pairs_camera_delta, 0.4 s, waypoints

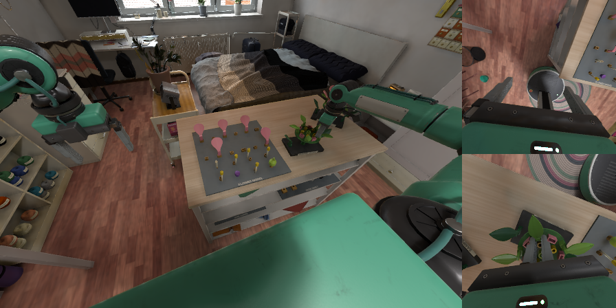R 420 -96 732, 0 65 76, -68 56 -48, 10. L -332 -6 404, -1 65 76, 93 -27 24, 110. Base. Camera 1450, 1 -65 -76

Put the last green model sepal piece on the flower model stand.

R: position x=+0 y=+1 z=+1 rotation rx=-0.1 ry=+0.0 rz=+0.0 grip=+15 | L: position x=+1 y=-1 z=+1 rotation rx=-0.1 ry=+0.0 rz=+0.0 | base forward=+0 left=+0 turn_left=+0.0
